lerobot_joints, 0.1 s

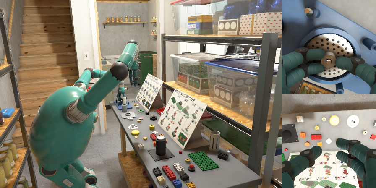R joints 160 62 -89 89 132 -107 -25, 424 -115 368, 0 0 -100, 0 100 0, 22, tips 0 -20 145, 12 19 146, -12 19 146. L joints 124 103 -114 83 -72 73 -65, 473 565 38, 1 2 -100, 43 -90 -1, 14, tips 0 17 130, 12 -14 131, -12 -14 131. Torso joints 382. Base. Camera 80 -1427 683, 27 92 -27, 96 -29 -3
{"right_j1.pos": 159.9, "right_j2.pos": 61.9, "right_j3.pos": -89.1, "right_j4.pos": 88.7, "right_j5.pos": 132.2, "right_j6.pos": -107.0, "right_j7.pos": -25.2, "right_grip.pos": 18, "right_thumb_x.pos": 0.0, "right_thumb_y.pos": -20.0, "right_thumb_z.pos": 145.0, "right_index_x.pos": 11.5, "right_index_y.pos": 19.3, "right_index_z.pos": 146.5, "right_middle_x.pos": -11.5, "right_middle_y.pos": 19.3, "right_middle_z.pos": 146.5, "left_j1.pos": 123.9, "left_j2.pos": 102.6, "left_j3.pos": -114.2, "left_j4.pos": 82.7, "left_j5.pos": -72.1, "left_j6.pos": 73.4, "left_j7.pos": -64.6, "left_grip.pos": 11, "left_thumb_x.pos": 0.0, "left_thumb_y.pos": 17.4, "left_thumb_z.pos": 129.6, "left_index_x.pos": 11.5, "left_index_y.pos": -14.1, "left_index_z.pos": 130.7, "left_middle_x.pos": -11.5, "left_middle_y.pos": -13.7, "left_middle_z.pos": 130.5, "t1.pos": 382.4, "forward.pos": 0.0, "left.pos": 0.0, "turn_left.pos": 0.0}

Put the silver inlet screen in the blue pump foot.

{"right_j1.pos": 159.9, "right_j2.pos": 61.9, "right_j3.pos": -89.1, "right_j4.pos": 88.7, "right_j5.pos": 132.2, "right_j6.pos": -107.1, "right_j7.pos": -25.2, "right_grip.pos": 18, "right_thumb_x.pos": 0.0, "right_thumb_y.pos": -20.3, "right_thumb_z.pos": 145.1, "right_index_x.pos": 11.5, "right_index_y.pos": 19.7, "right_index_z.pos": 146.6, "right_middle_x.pos": -11.5, "right_middle_y.pos": 19.7, "right_middle_z.pos": 146.6, "left_j1.pos": 123.9, "left_j2.pos": 102.6, "left_j3.pos": -114.2, "left_j4.pos": 82.8, "left_j5.pos": -72.2, "left_j6.pos": 73.4, "left_j7.pos": -64.5, "left_grip.pos": 13, "left_thumb_x.pos": 0.0, "left_thumb_y.pos": 19.4, "left_thumb_z.pos": 129.6, "left_index_x.pos": 11.5, "left_index_y.pos": -15.6, "left_index_z.pos": 130.8, "left_middle_x.pos": -11.5, "left_middle_y.pos": -15.2, "left_middle_z.pos": 130.6, "t1.pos": 382.4, "forward.pos": 0.2, "left.pos": -0.2, "turn_left.pos": 0.0}
